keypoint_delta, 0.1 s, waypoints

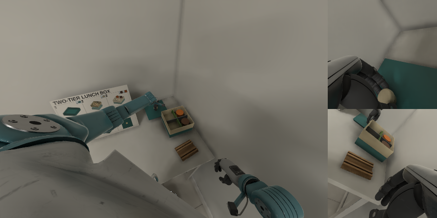R 245 548 106, 0 100 0, -9 0 100, 18, tips 15 30 124, 21 63 125, 4 63 125. L -63 649 599, 0 100 2, -8 2 -100, 28, tips 15 -25 125, 21 -68 126, 4 -68 126. Base. Head 32 48. Camera 1443, 0 75 67, 100 0 0

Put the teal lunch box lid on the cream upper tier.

R500500500500500496500500505t500499500i500501500m500500500 L500499500502500520499501481t502475492i499517495m501510497 B500500500 E495501
